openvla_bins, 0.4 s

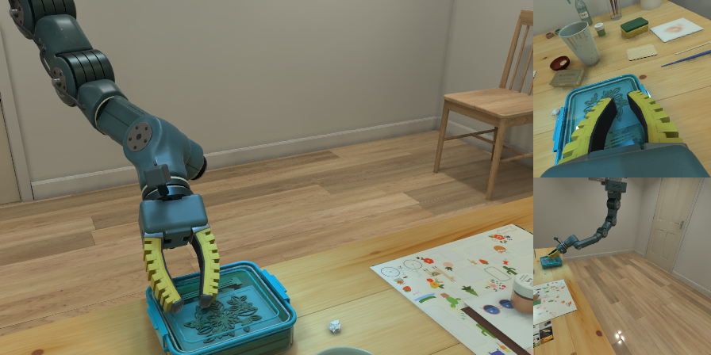R -89 147 627, 28 83 -49, -93 11 -35, 21. Base. Camera 448, 0 -92 -40

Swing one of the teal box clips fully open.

123 135 133 127 129 129 148 128 128 128
